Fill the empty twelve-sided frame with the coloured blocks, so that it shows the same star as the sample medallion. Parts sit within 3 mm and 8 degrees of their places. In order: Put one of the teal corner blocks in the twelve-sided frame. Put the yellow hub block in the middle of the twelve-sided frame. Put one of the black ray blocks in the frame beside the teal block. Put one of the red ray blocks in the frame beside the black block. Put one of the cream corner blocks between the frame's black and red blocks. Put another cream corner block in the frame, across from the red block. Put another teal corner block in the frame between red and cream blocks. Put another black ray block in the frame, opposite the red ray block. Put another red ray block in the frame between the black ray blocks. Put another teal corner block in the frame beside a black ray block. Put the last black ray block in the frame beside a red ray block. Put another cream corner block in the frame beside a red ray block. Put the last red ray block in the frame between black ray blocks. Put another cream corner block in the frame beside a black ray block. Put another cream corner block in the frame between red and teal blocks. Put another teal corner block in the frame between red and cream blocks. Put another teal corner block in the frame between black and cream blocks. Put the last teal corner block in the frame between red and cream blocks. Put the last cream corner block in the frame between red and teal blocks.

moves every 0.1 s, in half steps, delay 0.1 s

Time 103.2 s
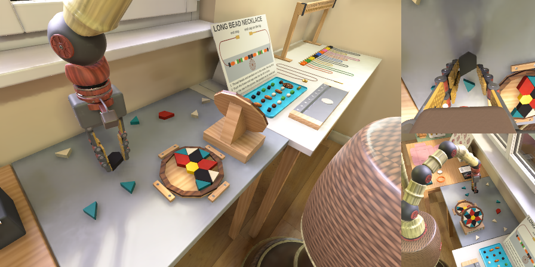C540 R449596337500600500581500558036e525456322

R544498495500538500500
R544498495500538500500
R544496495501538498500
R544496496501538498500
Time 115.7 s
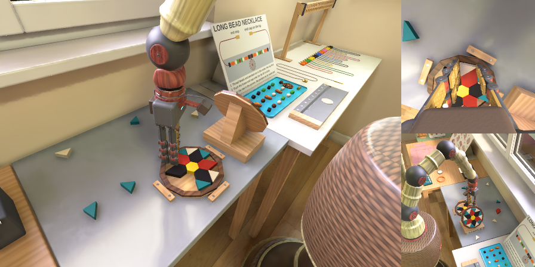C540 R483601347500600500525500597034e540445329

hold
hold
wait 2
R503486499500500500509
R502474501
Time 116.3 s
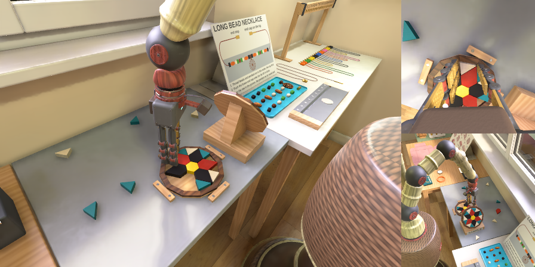C540 R483601347500600500525500597040e540445329

R500468513500502500500
R498472529
R491480550500504500500
R487488567500506500500
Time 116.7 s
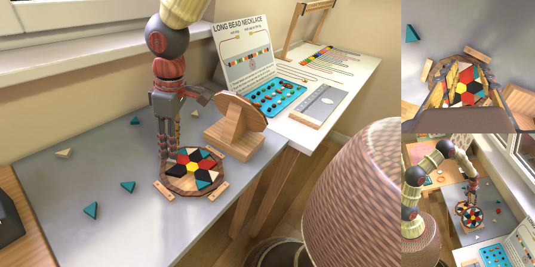C540 R483596350500600500526500597045e542442330

R486492582500506500500
R485496590500506500500
R484498594502506501500
R485498596502506501500
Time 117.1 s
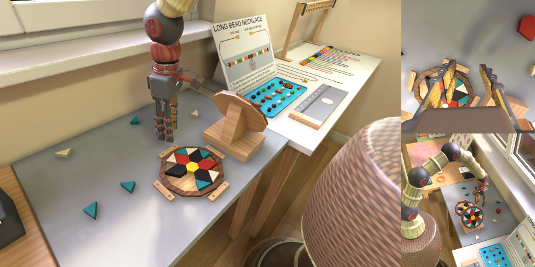C540 R479595367500600499530501595049e541445338

R485498596502506501500
R484500592502506501500
R486500582502506501500
R488498570502506501500
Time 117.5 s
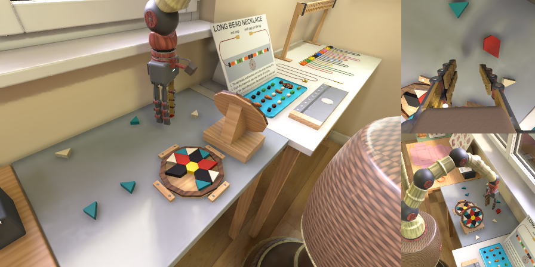C540 R475595388500600499534501594049e540452349

R493496550
R498496531502502501500
R500496513
hold
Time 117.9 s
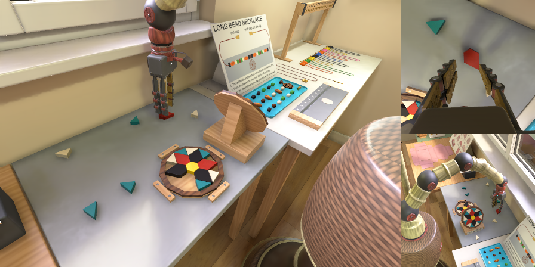C540 R473596400500600499537500593049e539457355

hold
hold
R505496485
R507498475
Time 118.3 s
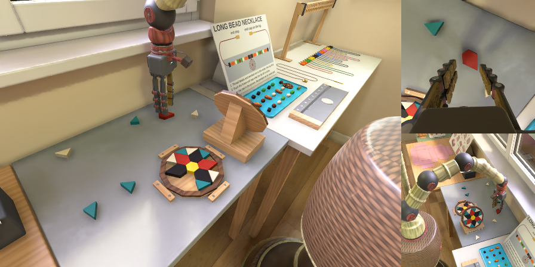C540 R472596400500600500537500593049e539457355

R499506491
R488514515499502502500
R486514527
R492510523
